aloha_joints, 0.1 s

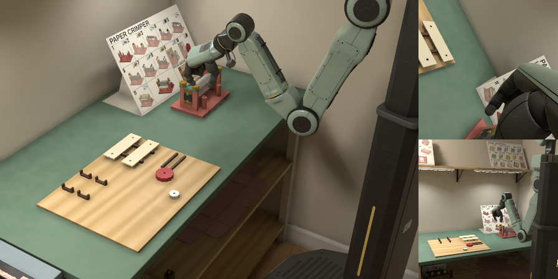R joints -25 13 133 -9 -106 -19, 530 174 199, 17 -25 -95, 84 54 0, 22, tips 19 28 148, 20 85 150, 8 52 89, -14 49 79. Torso joints 637. Base. Camera -651 1392 1099, 57 -61 -55, -72 -69 3
[-0.439, 0.224, 2.317, -0.165, -1.845, -0.337, 0.19, 0.019, 0.028, 0.148, 0.020, 0.085, 0.150, 0.008, 0.052, 0.089, -0.014, 0.049, 0.079, 0.637, 0.000, 0.000, 0.000]

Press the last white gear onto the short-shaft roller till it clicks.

[-0.618, 0.199, 2.328, -0.330, -1.826, -0.333, 0.19, 0.019, 0.028, 0.148, 0.020, 0.085, 0.150, 0.008, 0.052, 0.089, -0.014, 0.049, 0.079, 0.637, 0.000, 0.000, 0.000]
